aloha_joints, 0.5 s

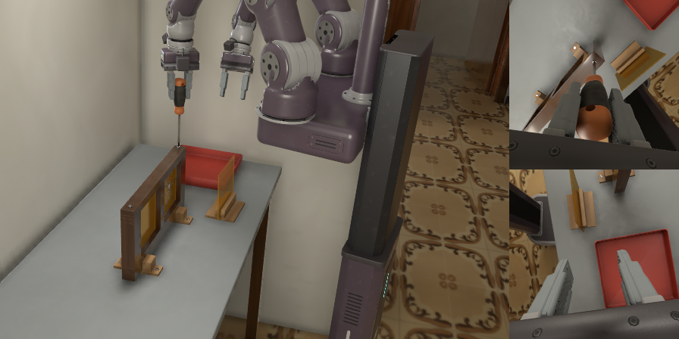R joints 27 38 22 98 30 42 26, 390 -271 312, -8 42 -90, 98 19 0, 54. L joints -30 33 22 84 0 41 161, 444 -32 371, 0 -1 -100, -74 -67 0, 33. Torso joints 935. Base. Camera -326 1354 928, 32 -84 -44, -92 -39 8
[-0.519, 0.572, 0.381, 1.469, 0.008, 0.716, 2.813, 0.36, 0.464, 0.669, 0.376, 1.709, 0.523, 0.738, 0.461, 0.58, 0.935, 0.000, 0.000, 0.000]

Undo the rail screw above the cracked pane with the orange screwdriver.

[-0.520, 0.558, 0.379, 1.474, 0.006, 0.727, 2.394, 0.00, 0.464, 0.667, 0.376, 1.711, 0.523, 0.737, 0.460, 0.58, 0.935, 0.000, 0.000, 0.000]
